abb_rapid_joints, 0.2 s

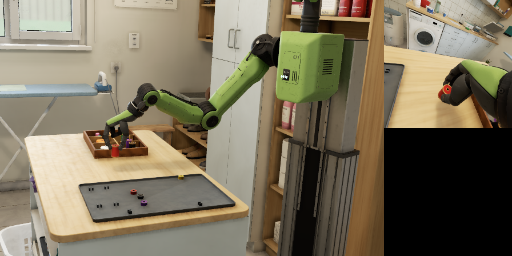R joints 29 22 87 -83 46, 620 -361 96, 13 9 -99, 67 -74 2, 20, tips 15 26 124, 24 61 125, 6 62 125, -10 42 56. Torso joints 776. Base. Camera 1434 1067 574, -61 -75 -24, -78 62 5
MoveAbsJ [28.6,21.8,87.1,-82.8,45.8], vmax, fine, tool0;
g_MoveTo 20.0;
Set_thumb [15.3,26.3,124.1];
Set_index [23.8,60.6,125.0];
Set_middle [6.5,62.0,125.2];
Set_ring [-9.9,42.1,56.4];
Set_torso [775.8];
Set_base [0.0,0.0,0.0];

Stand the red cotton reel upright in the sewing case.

MoveAbsJ [30.0,27.6,82.7,-84.2,53.7], vmax, fine, tool0;
g_MoveTo 5.3;
Set_thumb [16.2,36.6,122.1];
Set_index [22.9,55.6,124.0];
Set_middle [6.3,57.4,123.4];
Set_ring [-9.9,42.6,56.0];
